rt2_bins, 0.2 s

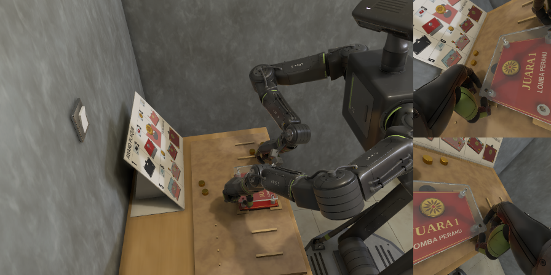R 373 -80 45, 3 -2 -100, 67 -74 3, 10, tips 16 32 105, 17 69 109, 6 45 63, -10 43 56, -22 42 51. L 496 80 50, 2 -2 -100, -68 73 -3, 11, tips 17 -27 107, 18 -64 108, 6 -44 74, -10 -40 67, -22 -39 60. Base. Camera 550 970 992, 2 -80 -59, -99 6 -11

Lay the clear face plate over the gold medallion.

0 128 128 125 128 128 128 255 128 128 128 128 128 128 128 128 128 128 128 128 128 128 128 128 128 125 128 128 128 255 128 128 128 128 128 128 128 128 128 128 128 128 128 128 128 128 128 128
